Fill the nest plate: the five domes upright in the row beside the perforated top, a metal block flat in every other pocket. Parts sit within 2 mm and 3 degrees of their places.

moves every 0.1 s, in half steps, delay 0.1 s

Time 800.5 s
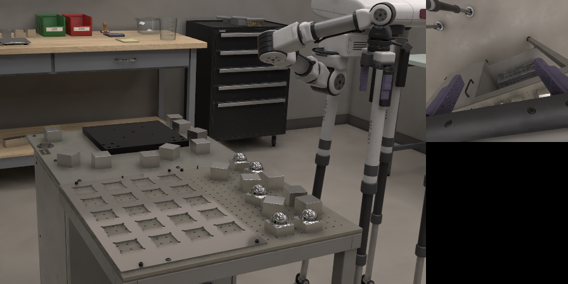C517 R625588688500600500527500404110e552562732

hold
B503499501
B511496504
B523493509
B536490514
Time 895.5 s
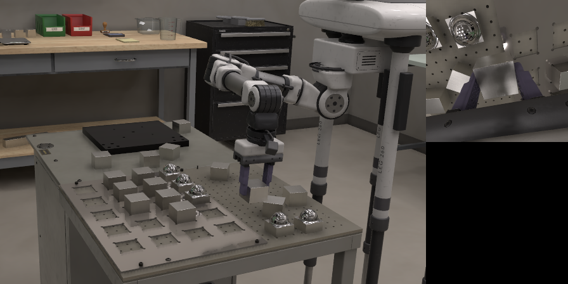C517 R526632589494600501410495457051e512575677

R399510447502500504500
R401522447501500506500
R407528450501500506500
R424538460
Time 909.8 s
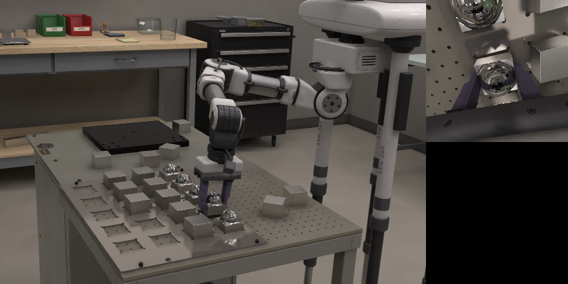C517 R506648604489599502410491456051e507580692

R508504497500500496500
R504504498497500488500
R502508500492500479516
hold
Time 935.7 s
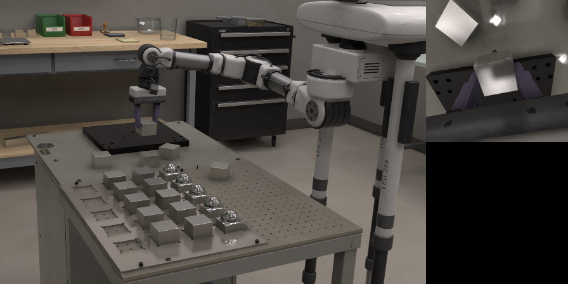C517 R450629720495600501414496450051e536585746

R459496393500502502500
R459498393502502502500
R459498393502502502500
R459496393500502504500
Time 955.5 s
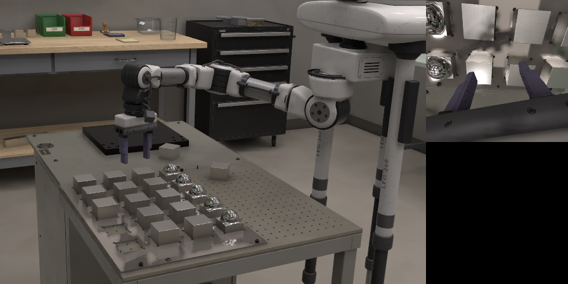C517 R455631655498600498431497428066e514587724

R530502616502482498500
R530502616502482498500
R532500614500482500500
R532502614500482500500
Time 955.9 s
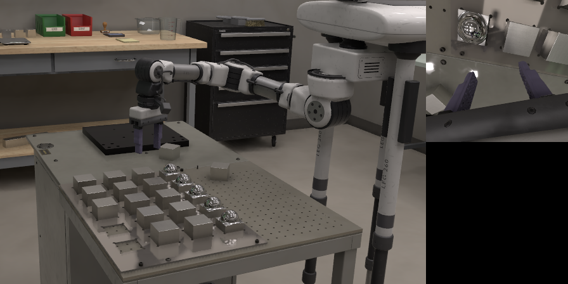C517 R461632676498600499440498420066e528588740

R532504614500482500500
R530508614502482498500
R530510612502482498500
R528514600500484500500
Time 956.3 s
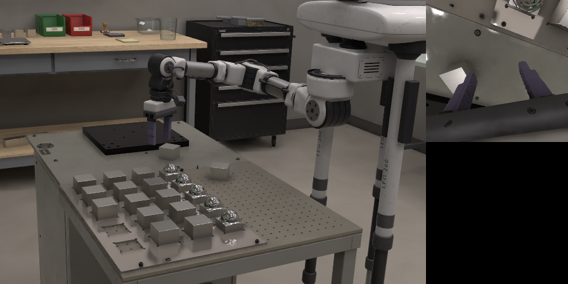C517 R468633702499600499452498412066e543591751

R523518583500486500500
R516520556500490500500
R509520533502494500500
R502514514
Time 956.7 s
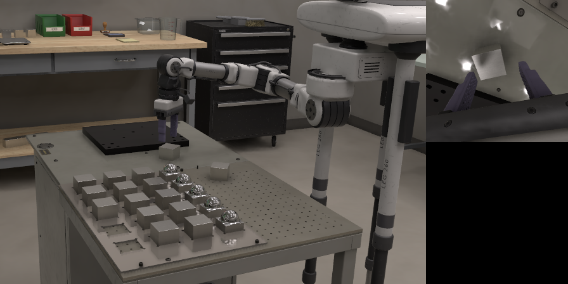C517 R471636714498600498459498409066e552594756

hold
hold
hold
R502512498500500498500
R506526497498500496500
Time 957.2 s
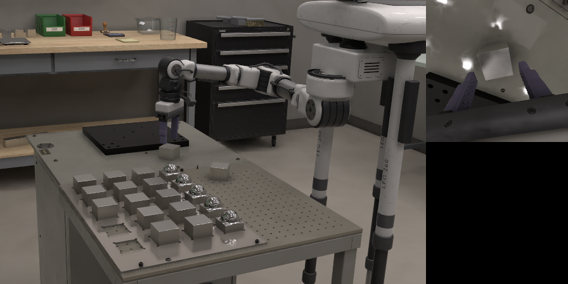C517 R472638715498600499459498409066e552594756

R506540497
R502544498
R500536500
R500524500500502500475
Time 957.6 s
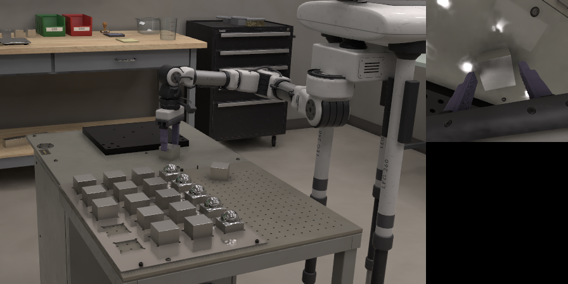C517 R472646715500600498459498409066e553598756

R500512500
R500508500
hold
hold
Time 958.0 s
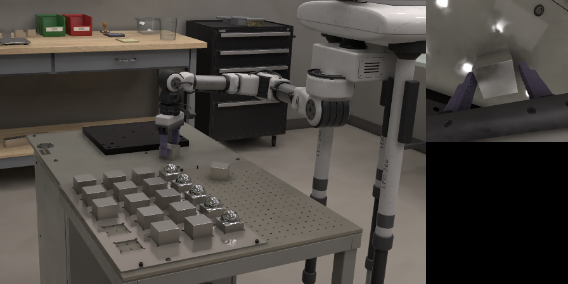C517 R472648715500600498458498409053e553599756

hold
hold
hold
R500480496
R499458488e492486497
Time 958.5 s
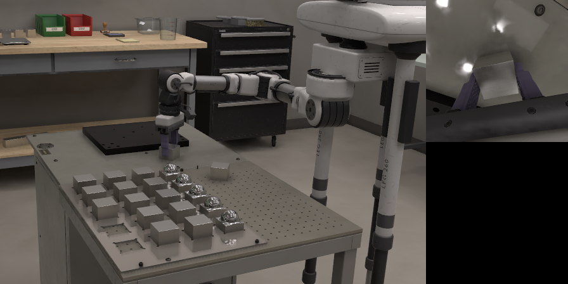C517 R472648715500600498458499409051e553598756

R493440467500504502500
R490436445500510502500
R484442420502514502500
R484456404500514502500
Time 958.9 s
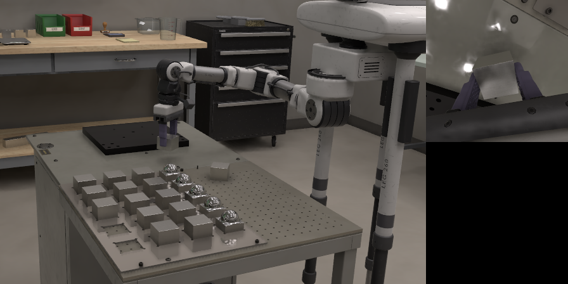C517 R471635704499600499453498412051e546593753

R481470393500514502500
R482480389500516502500
R482488387500516502500
R482494387500514504500
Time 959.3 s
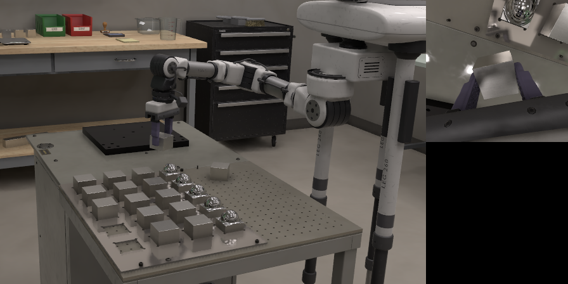C517 R467631682498600499444498417051e533588744

R480496387500514504500
R480496389500516504500
R482498389500516502500
R482498387500514502500
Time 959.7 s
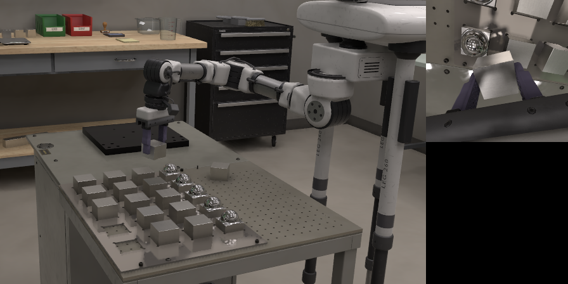C517 R463631659496600499435497424051e519586731

R482498387500514502500
R482498389500514504500
R482498389500514504500
R482496387500516504500
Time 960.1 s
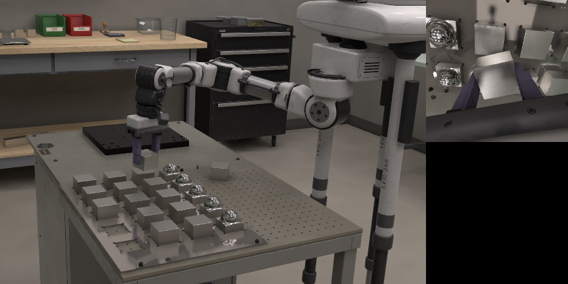C517 R459631636494600500428496431051e508584713

R482498387500516502500
R484498390500514502500
R484500390500514504500
R482502389500516504500
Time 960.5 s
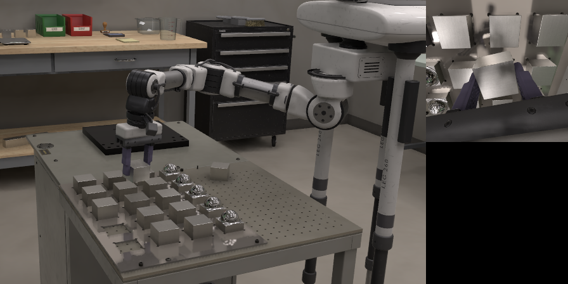C517 R455630609492600501420494441051e501582692

R482506389500516504500
R482510389500514502500
R483518392500514502500
R483526396500514504500
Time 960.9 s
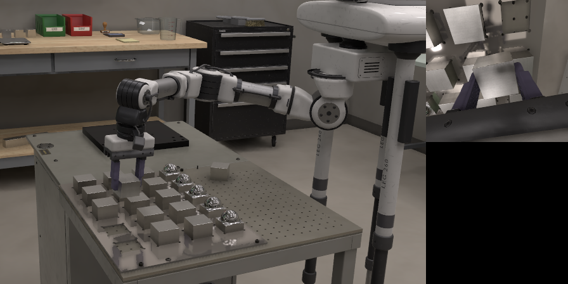C517 R452633587491600502414493450051e499583668

R487536416500512504500
R490542441500510502500
R493536471500506502500
R495526487
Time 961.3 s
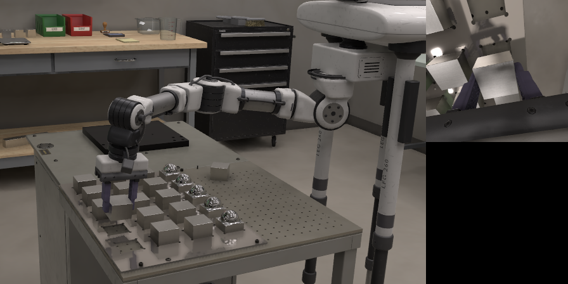C517 R450641576489599502411492455051e501587653

R498510498
R500502500
hold
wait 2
R498510502500502500500
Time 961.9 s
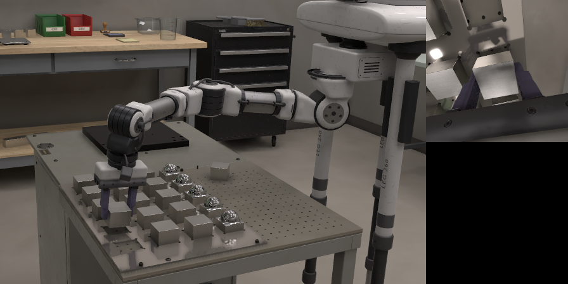C517 R450642575489599502411491455051e501588653

R496520502498504502500
R496522500
R500514498500500500500
R506508497
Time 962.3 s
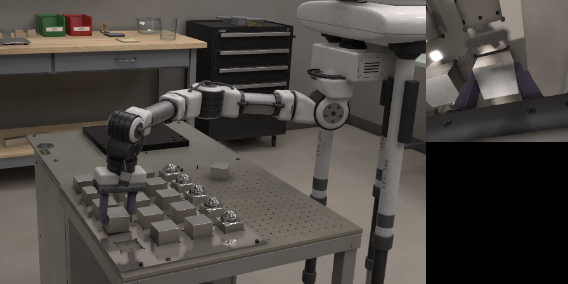C517 R449646575489599501410491457051e500590653

R508504497498500496500
R504504500495500487500
R502508502492500479515
R502508502496500483500
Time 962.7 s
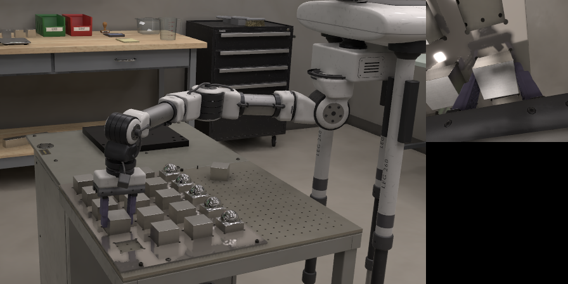C517 R449647575498600498410497457051e500592652

hold
hold
hold
hold
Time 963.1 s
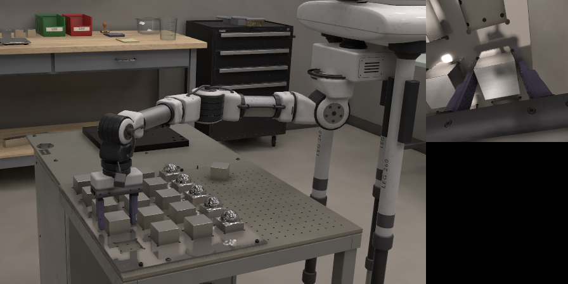C517 R450647575499600498410498456066e501593651

hold
hold
R500480500
R500458500
R503432506500504500500
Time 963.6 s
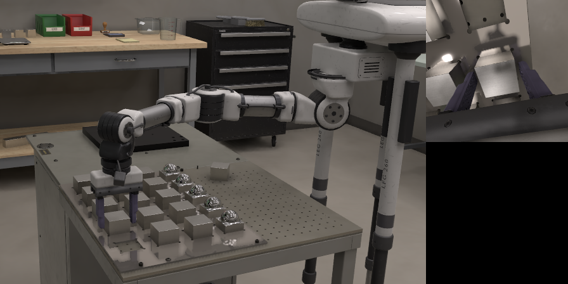C517 R450642575499600498410499457066e501591651

R510424519500506500500
R527436547500510500500e491474567
R546462573500514500500
R557484591500518500500
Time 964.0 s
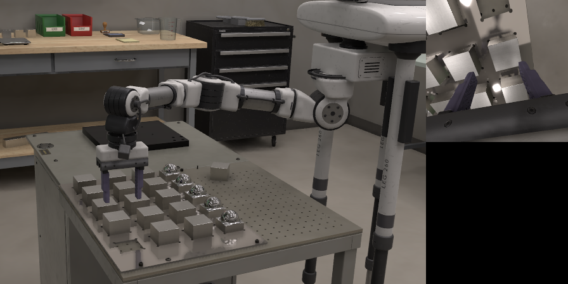C517 R455632584499600498407498463066e499585664

R558494595500518500500
R560498595498518498500
R560500595498516498500
R560500595500516498500
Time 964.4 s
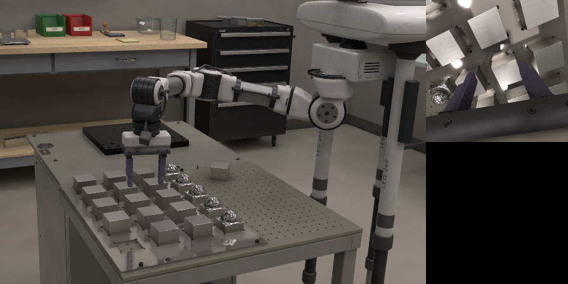C517 R468631604499600498403498475066e500584689

R560500595500518498500
R560502595500518498500
R560502595500518498500
R560500595500518498500
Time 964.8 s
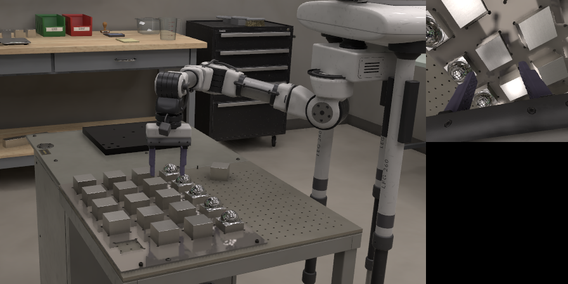C517 R480632623499600498401498487066e507584710

R560500595500516498500
R560502595500516498500
R560502595500518498500
R560504595500518498500
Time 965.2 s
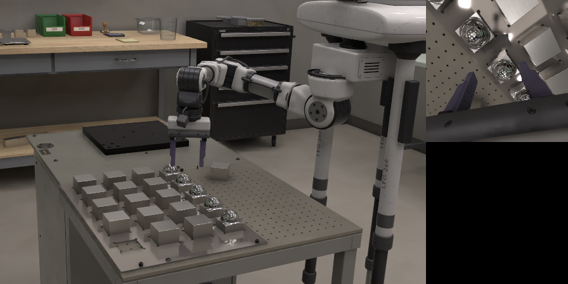C517 R492632643499600498400499499066e519584730

R560504593500516498500e579516585
R562508593500516498500
R560510593500518498500
R553514584500516498500
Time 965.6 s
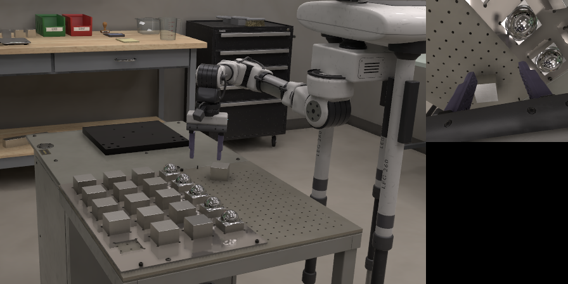C517 R506634664499600498401500513066e537587747

R543518569500512498500
R529520545502508498500
R517520526502506500500
R507514511
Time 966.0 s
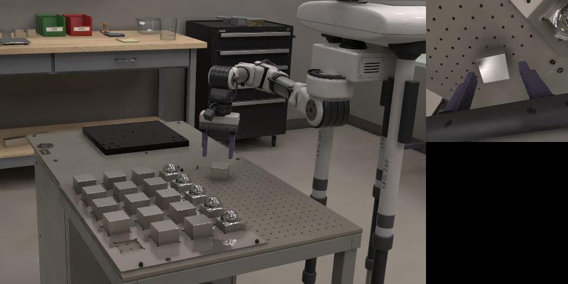C517 R511637672500600499402500518066e549590755

hold
R500500500
hold
R500502500
R504512500
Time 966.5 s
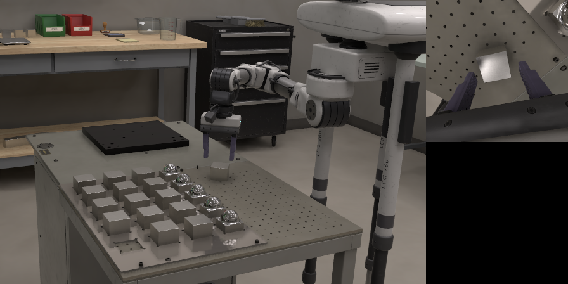C517 R512638673500600499402500518066e550591755

R508526501
R508540499500502500500
R504546498
R502538498
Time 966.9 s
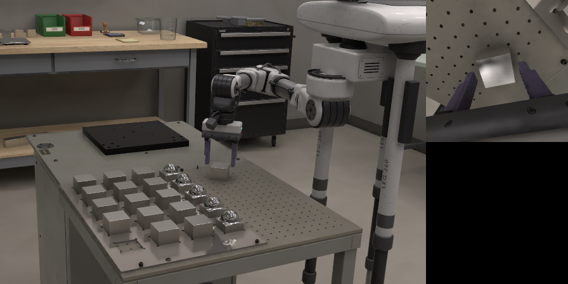C517 R513646673500600499402500519066e551594755

R500524500500500500475
R500514500
R500508500
R500504500
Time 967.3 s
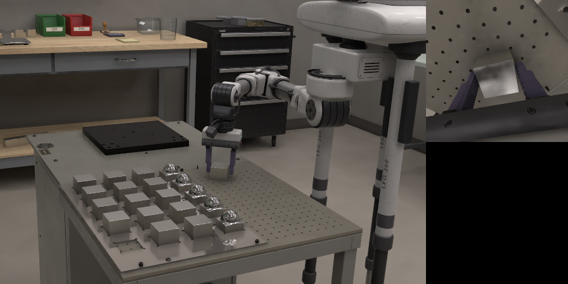C517 R513649673500600499402500519051e551596756

hold
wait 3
R498482496
R495462489500498500500
R485442470500494500500
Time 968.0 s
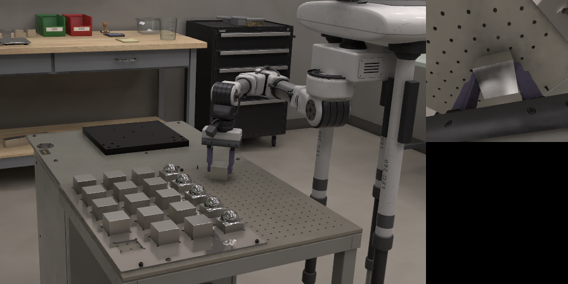C517 R513646672500600499402500518051e550594755

R475436451502490502500
R466444426502486502500
R459456409502484502500
R456470401502484502500
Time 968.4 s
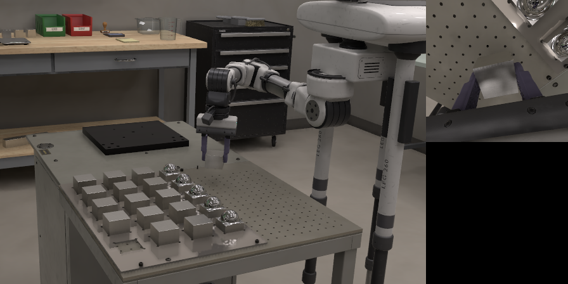C517 R506634658499600500400499510051e533586744

R455480399500486502500
R455488399500486502500e417490411
R453494398502484504500
R453498396502484504500
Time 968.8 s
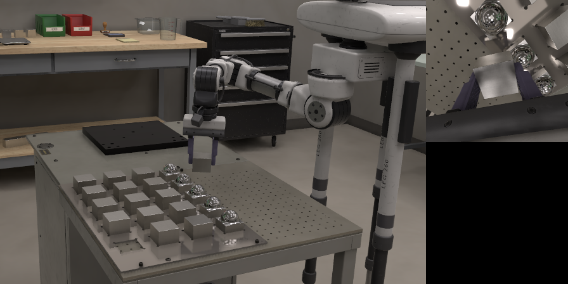C517 R496631634497600501400497497051e515582725

R453498396502484504500
R455498399502484502500
R453500398502484502500
R453500398502486502500
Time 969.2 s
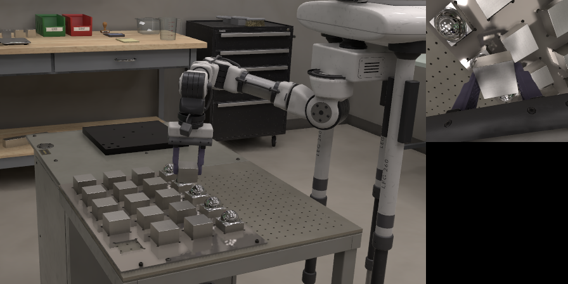C517 R486631613495600502401496486051e504581703

R453500398502486504500
R453498398500484504500
R453500398500484504500
R453502398502484502500
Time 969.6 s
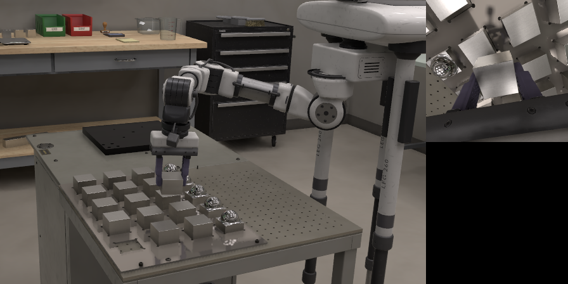C517 R478631594493600502403494477051e500580681

R453504398502484502500
R452506400502484504500
R452512402502484504500
R452520402502484504500
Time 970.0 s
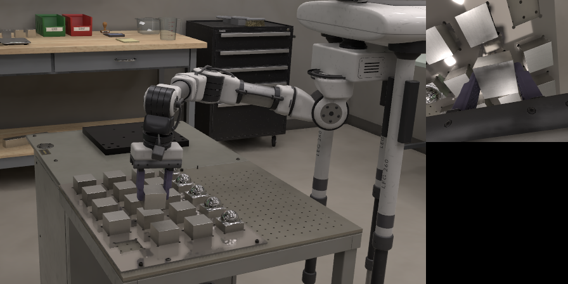C517 R469632573492600502406493466051e500582657

R454530407502486504500
R464538424502488504500
R474544447502490504500
R483538472500492502500
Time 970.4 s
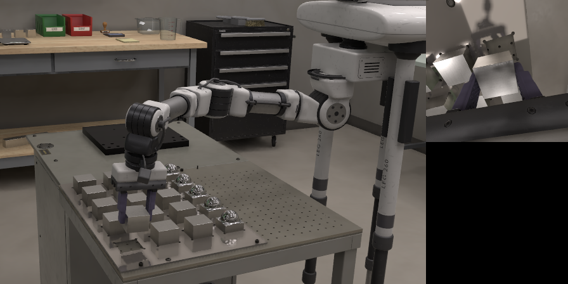C517 R461638556489599502410491457051e506587636

R491528491
R494512501
hold
hold
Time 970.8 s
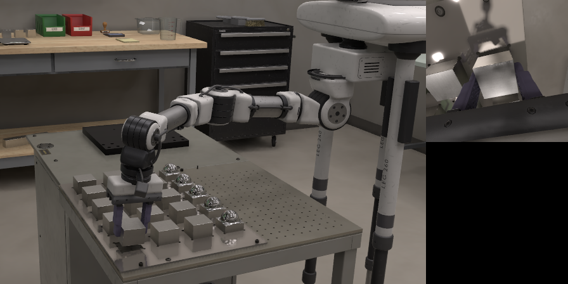C517 R460642555489599502411491456051e507589634

hold
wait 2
R498506498
R496514498
R498516498498500502500
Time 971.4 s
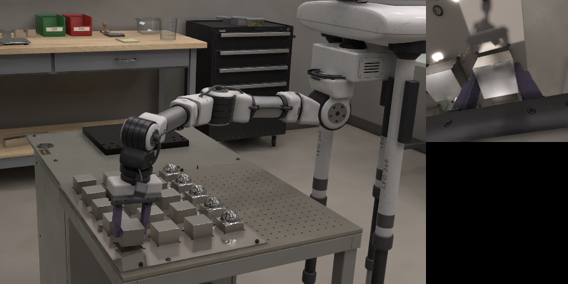C517 R460644555489599502411491456051e507590634

R500512498
R504506498500500500500
R508504497500500496500
R506504499495500487500
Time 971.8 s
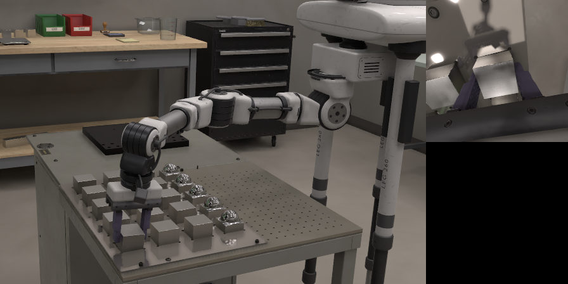C517 R460646554489599501411491456051e507591634

R502508500492500479515
R502508500494500483500
R502504500
hold
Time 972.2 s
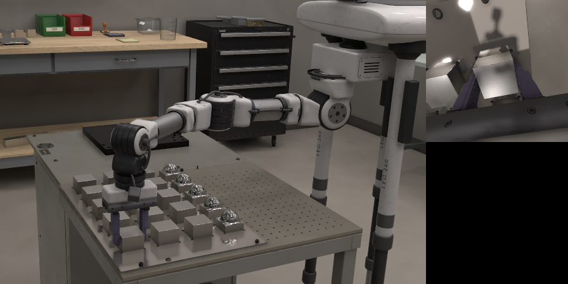C517 R460647554499600497410498456054e507593633

hold
hold
hold
hold
R500478500
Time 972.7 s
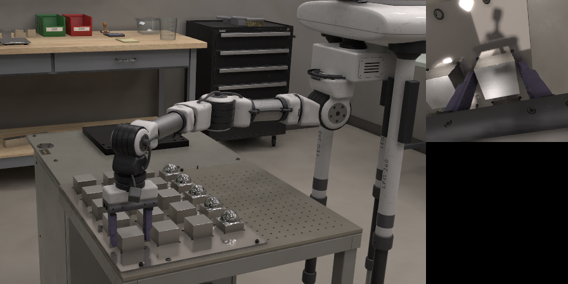C517 R460647554499600497410498456066e507593633

R500454500
R500424500
R504410504
R516400518
